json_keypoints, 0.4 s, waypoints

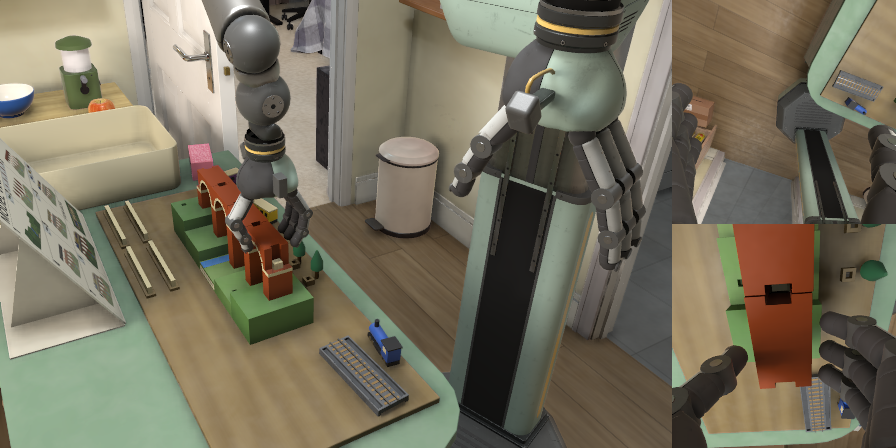R 447 -206 159, -1 0 -100, -94 33 1, 54, tips 0 -37 145, 23 35 147, 0 35 147, -23 35 147. L 563 254 444, 0 0 -100, 0 -100 0, 126, tips 0 76 145, 23 -74 147, 0 -74 147, -23 -74 147. Base. Camera 1055 432 729, -66 -54 -53, -65 76 2
{"right": {"points": [447.9, -205.8, 278.5, 482.3, -218.0, 158.3, 412.1, -193.5, 158.7], "thumb": [0.0, -37.4, 144.7], "index": [23.0, 34.9, 146.8], "middle": [0.0, 34.7, 146.5], "ring": [-23.0, 34.6, 146.7]}, "left": {"points": [562.9, 253.4, 563.9, 562.6, 180.5, 443.8, 562.7, 326.6, 444.0], "thumb": [0.0, 75.7, 144.9], "index": [23.0, -74.1, 146.5], "middle": [0.0, -74.1, 146.5], "ring": [-23.0, -74.1, 146.5]}, "base": [0.0, 0.0, 0.000]}

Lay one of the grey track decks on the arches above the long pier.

{"right": {"points": [446.6, -206.4, 282.8, 483.2, -219.3, 162.6, 408.7, -193.3, 163.0], "thumb": [0.0, -39.1, 144.7], "index": [23.0, 37.2, 146.8], "middle": [0.0, 37.0, 146.5], "ring": [-23.0, 37.7, 146.7]}, "left": {"points": [562.8, 253.3, 564.0, 562.6, 180.3, 443.9, 562.6, 326.4, 444.0]}, "base": [0.2, -0.1, 0.000]}
